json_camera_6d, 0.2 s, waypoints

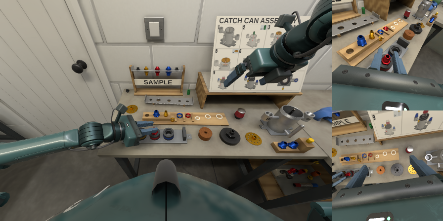R 249 -90 382, -5 25 97, 100 -7 7, 110. L -56 66 491, 78 -3 63, 51 62 -60, 27. Base. Head 0 46. Camera 472, 0 -70 -72
{"right": {"position": [0.249, -0.090, 0.382], "rotation": [-0.080, -0.966, 0.247, 0.996, -0.065, 0.065], "gripper": 0.110}, "left": {"position": [-0.056, 0.066, 0.491], "rotation": [0.370, -0.787, -0.494, 0.505, 0.617, -0.604], "gripper": 0.027}, "base": [0.000, 0.000, 0.000], "head": [0.000, 0.798]}

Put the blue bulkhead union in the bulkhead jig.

{"right": {"position": [0.249, -0.089, 0.383], "rotation": [-0.080, -0.966, 0.247, 0.996, -0.066, 0.066], "gripper": 0.110}, "left": {"position": [-0.054, 0.046, 0.487], "rotation": [0.398, -0.812, -0.427, 0.580, 0.583, -0.569], "gripper": 0.043}, "base": [0.000, 0.000, 0.000], "head": [-0.002, 0.797]}
